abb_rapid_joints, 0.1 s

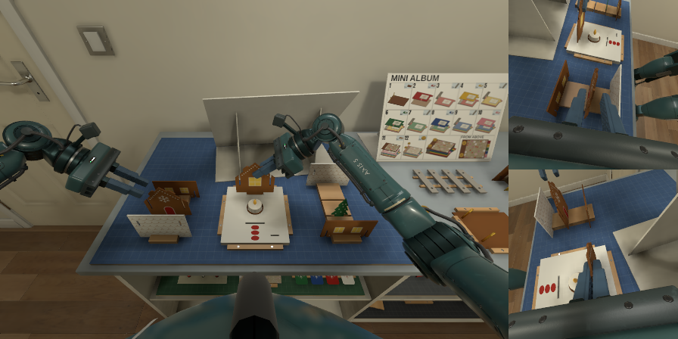R joints 47 19 -37 84 -99 80 -51, 518 -9 114, 0 76 -65, 100 0 0, 2. L joints 40 66 -38 95 -61 78 -74, 444 272 135, 2 -76 -65, -100 -1 -3, 24. Torso joints 369. Base. Head 0 43. Camera 112 0 502, 73 0 -68, 0 -100 0
T_ROB_R: MoveAbsJ [46.8,19.3,-37.5,83.7,-98.7,80.4,-50.6], vmax, fine, tool0;
T_ROB_R: g_MoveTo 2.3;
T_ROB_L: MoveAbsJ [39.8,66.1,-38.0,94.5,-61.5,78.3,-74.2], vmax, fine, tool0;
T_ROB_L: g_MoveTo 23.9;
Set_torso [368.8];
Set_base [0.0,0.0,0.0];
Set_head [0.0,43.0];

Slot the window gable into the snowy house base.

T_ROB_R: MoveAbsJ [46.2,19.4,-37.5,83.4,-98.7,79.8,-51.4], vmax, fine, tool0;
T_ROB_R: g_MoveTo 0.4;
Set_base [-0.1,-0.1,0.0];
Set_head [0.1,42.9];
